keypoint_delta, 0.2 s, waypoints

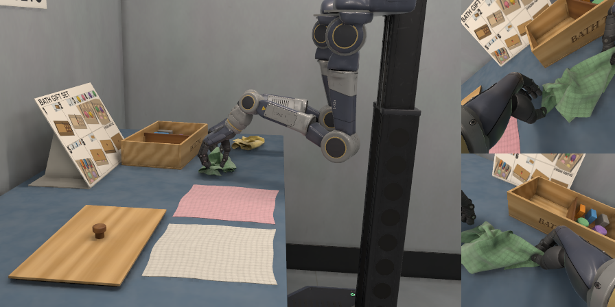R -39 448 1695, -3 93 -37, -100 0 9, 0, tips 15 40 125, 22 51 126, 4 49 125, -13 47 122, -28 49 109. L -41 433 1510, -1 100 7, 100 1 -9, 28, tips 15 -26 124, 21 -68 125, 4 -69 125, -13 -68 121, -27 -71 110. Base. Camera 475, 0 26 97, 100 -2 0

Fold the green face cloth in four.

R500500500t505536481i497477490m500492496r500501500l500501500 L500512501480499501521499497t502480494i500510497m500505498r500500500l500500500 B500500500
